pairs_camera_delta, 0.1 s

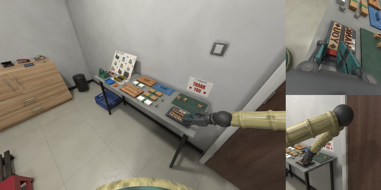R 318 177 748, -53 20 82, 66 -52 55, 33. Base. Camera 641, 0 -79 -61

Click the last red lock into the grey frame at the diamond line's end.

position x=+0 y=+9 z=+7 rotation rx=-0.6 ry=-0.2 rz=+0.3 grip=-10 | base forward=+0 left=+0 turn_left=+0.0
